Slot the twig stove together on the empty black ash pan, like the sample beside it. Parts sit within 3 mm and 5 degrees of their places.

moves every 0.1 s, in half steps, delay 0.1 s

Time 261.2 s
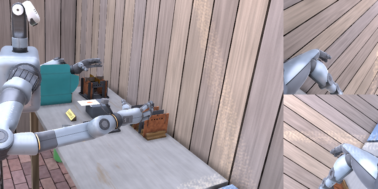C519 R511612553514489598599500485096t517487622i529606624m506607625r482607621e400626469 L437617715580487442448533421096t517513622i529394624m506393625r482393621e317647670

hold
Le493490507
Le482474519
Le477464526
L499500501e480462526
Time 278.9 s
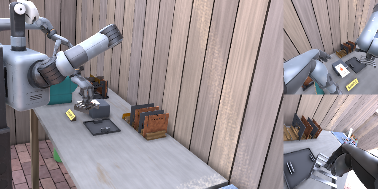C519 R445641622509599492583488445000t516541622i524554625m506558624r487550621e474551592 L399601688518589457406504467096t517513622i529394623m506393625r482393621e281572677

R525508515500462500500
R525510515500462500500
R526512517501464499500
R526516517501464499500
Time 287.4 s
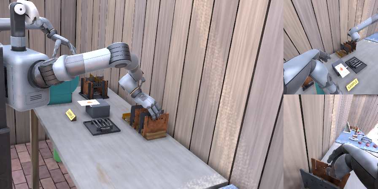C519 R537650620549585520555488417012t517532623i525561625m506560625r486560621e487565561 L399601688518589457406504467096t517513622i529394623m506393625r482393621e281572677

Rt500503500i500495500m500495500r501494500
Ri500495500m500495500r500495500
Rt500503501i500495500m500495500
Rt500503501i500497500m500497500
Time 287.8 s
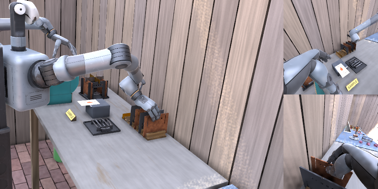C519 R537653620549585520555488417003t517536623i524555625m506554625r487553621e487566562 L399601688518589457406504467096t517513622i529394623m506393625r482393621e281572677

Rt500504500i500500499m500499499
Rt501513495i499491497m500495498r500496500
Rt503527487i499483492m500491495
Rt506536479i498477488m500487493r501493497
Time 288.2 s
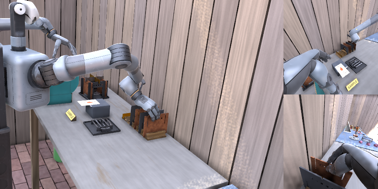C519 R537653620549585520555488417000t517538624i524554625m506553625r487551622e487566562 L399601688518589457406504467096t517513622i529394623m506393625r482393621e281572677

Rt506535480m500488493r501492496
Rt506536481i498477489
Ri498478489
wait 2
R501486501
R501472501
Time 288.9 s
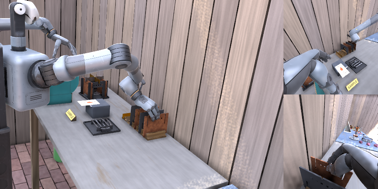C519 R537653620549585520555488417000t517539623i524552625m506551624r487550622e487566562 L399601688518589457406504467096t517513622i529394623m506393625r482393621e281572677

R499452501
R497436500
R497418500
R497406500
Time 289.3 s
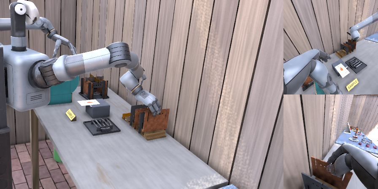C519 R537644621549585520555488417000t517539623i524553625m506551624r487549621e486563558 L399601688518589457406504467096t517513622i529394623m506393625r482393621e281572677

R499406499
R499414499
R500434500
R500456500
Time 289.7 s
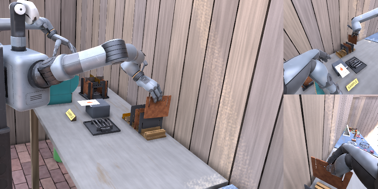C519 R537625620549585520555488417000t517539623i524553625m506551624r487549621e483559551 L399601688518589457406504467096t517513622i529394623m506393625r482393621e281572677

R500478500
hold
hold
hold
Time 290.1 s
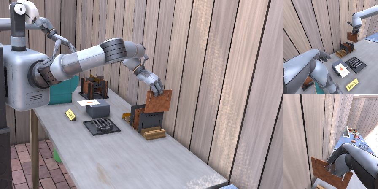C519 R537619620549585520555488417000t517539623i524553625m506551624r487549621e482558549 L399601688518589457406504467096t517513622i529394623m506393625r482393621e281572677

hold
R483492499
R463488498501500499500e493490495
R438486500
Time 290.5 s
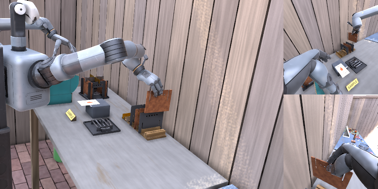C519 R536619620549585520555488417000t517539623i524553625m506551624r487549621e482558549 L399601688518589457406504467096t517513622i529394623m506393625r482393621e281572677

R416484500
R404486501
R400490499t506536480i498477488m500490495
R397496499
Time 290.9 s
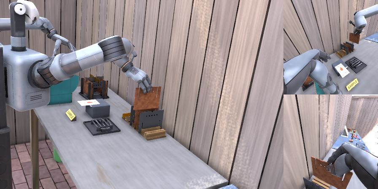C519 R519616620550584521555488417000t517539623i524553625m506551624r487548621e481555548 L399601688518589457406504467096t517513622i529394623m506393625r482393621e281572677

R394504499500500500500
R397512499e497480538
R397522499500500500500e494476554
R402536499e489472569
